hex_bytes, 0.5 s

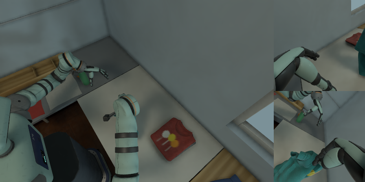R -79 607 318, -1 100 0, -17 0 98, 0, tips 8 41 101, 16 27 98, 2 50 109. L -238 667 525, 21 92 -33, -84 0 -54, 81, tips 13 10 103, 18 -89 104, 3 -90 105. Base. Camera 980, -2 83 56, 100 3 0

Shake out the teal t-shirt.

7808FE51E8137FBC0BFFF8008008008008008008008008007DA8B37A77FC9727FB000800800800800800800800800800800800800
